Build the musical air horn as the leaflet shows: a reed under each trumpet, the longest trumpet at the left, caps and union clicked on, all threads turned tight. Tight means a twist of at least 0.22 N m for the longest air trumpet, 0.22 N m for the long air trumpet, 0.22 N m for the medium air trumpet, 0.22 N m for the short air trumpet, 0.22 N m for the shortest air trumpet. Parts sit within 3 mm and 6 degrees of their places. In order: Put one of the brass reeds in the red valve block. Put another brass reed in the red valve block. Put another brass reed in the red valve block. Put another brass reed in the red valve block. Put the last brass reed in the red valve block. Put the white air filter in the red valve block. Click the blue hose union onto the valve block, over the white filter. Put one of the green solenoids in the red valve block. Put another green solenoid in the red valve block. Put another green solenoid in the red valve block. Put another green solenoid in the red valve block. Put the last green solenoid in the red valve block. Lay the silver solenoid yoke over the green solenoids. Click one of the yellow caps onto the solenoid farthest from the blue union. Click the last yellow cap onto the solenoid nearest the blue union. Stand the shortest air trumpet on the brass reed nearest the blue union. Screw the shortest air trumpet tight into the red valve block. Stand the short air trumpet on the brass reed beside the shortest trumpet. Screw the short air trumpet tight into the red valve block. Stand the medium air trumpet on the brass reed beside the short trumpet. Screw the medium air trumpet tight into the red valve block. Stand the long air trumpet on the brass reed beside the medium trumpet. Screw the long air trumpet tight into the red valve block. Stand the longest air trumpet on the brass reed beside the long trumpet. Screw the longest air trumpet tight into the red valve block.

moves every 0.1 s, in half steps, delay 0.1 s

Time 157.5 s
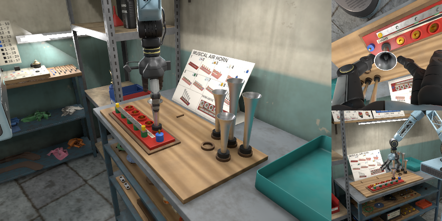C525 R488586464500600500472500596058t500458676i530622659m500539678r470625657e488434384

R498500498500408502500
R498500500500410500500e528530470
R498500500502410500500
R500500498500410500500
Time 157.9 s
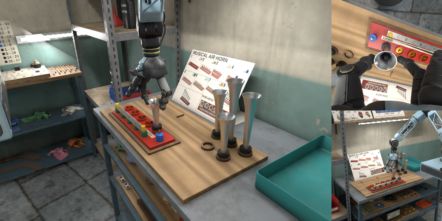C525 R488586464500600500418500557058t500458676i530622659m500539678r470625657e494441377

R500500496500412500500e522530476
R500500498500414500500
R500502498500414500500
R500500500500416500500e521530478
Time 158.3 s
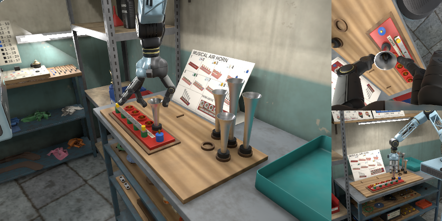C525 R488586464500600500400500495058t500458676i530622659m500539678r470625657e498446373

R500500498500420500500
R500500498500440500500
R500500500500470500500
hold
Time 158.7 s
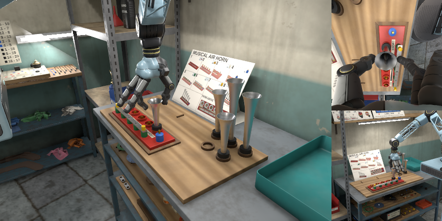C525 R488587463500600500415500447058t500458676i530622659m500539678r470625657e501451370

R500500500
hold
hold
R500500500500504500500t500502500i500503497m500498500
